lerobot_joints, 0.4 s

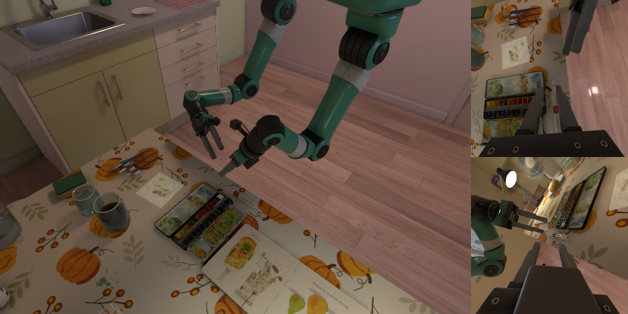R joints 0 18 80 -107 91 160, 371 31 83, 3 96 -29, 47 -27 -84, 40. L joints 8 17 118 -149 115 -60, 386 137 90, 32 -43 -84, -92 -37 -15, 25. Torso joints 185. Base. Camera 650 703 734, -34 -65 -68, -88 47 -1
{"right_j1.pos": 0.3, "right_j2.pos": 17.9, "right_j3.pos": 80.4, "right_j4.pos": -106.9, "right_j5.pos": 90.7, "right_j6.pos": 159.7, "right_grip.pos": 50, "left_j1.pos": 7.8, "left_j2.pos": 17.5, "left_j3.pos": 117.6, "left_j4.pos": -148.7, "left_j5.pos": 114.7, "left_j6.pos": -59.6, "left_grip.pos": 31, "t1.pos": 184.9, "forward.pos": 0.0, "left.pos": 0.0, "turn_left.pos": 0.0}

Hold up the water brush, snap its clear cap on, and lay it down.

{"right_j1.pos": 0.3, "right_j2.pos": 17.9, "right_j3.pos": 80.5, "right_j4.pos": -106.9, "right_j5.pos": 90.7, "right_j6.pos": 159.7, "right_grip.pos": 50, "left_j1.pos": 8.0, "left_j2.pos": 17.3, "left_j3.pos": 118.1, "left_j4.pos": -148.2, "left_j5.pos": 114.6, "left_j6.pos": -59.6, "left_grip.pos": 31, "t1.pos": 184.9, "forward.pos": 0.0, "left.pos": 0.0, "turn_left.pos": 0.0}
